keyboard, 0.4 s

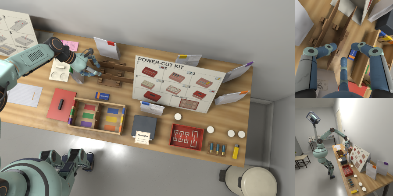R -257 1067 374, 56 82 -11, -19 -1 -98, 40, tips 0 -28 147, 24 14 146, -24 14 147. Base. Camera 1222, 0 98 21, 100 0 0

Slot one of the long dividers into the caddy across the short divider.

> d16 f41 s2 x15 thumb 0 8 0 index -6 -3 0 middle 7 -5 0
